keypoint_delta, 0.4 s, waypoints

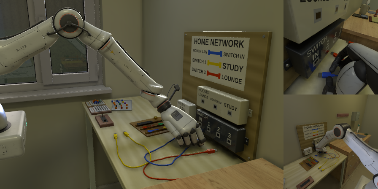R 223 462 921, 39 89 23, 50 0 -86, 7, tips 25 46 154, 26 84 157, 9 64 90, -15 60 80, -31 60 72. Base. Camera 462, 0 26 97, 100 0 0

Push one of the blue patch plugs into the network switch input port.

R500500500497500505503500495t499495500i499506500m500498513r501496509l501496508 B500500500
